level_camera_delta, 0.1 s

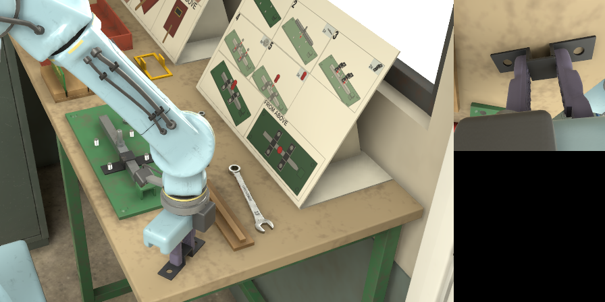R -45 730 736, 1 100 0, -51 1 -86, 23. Camera 1667, 1 60 80, 100 -2 0

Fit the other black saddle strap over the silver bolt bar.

R500494500500500500477
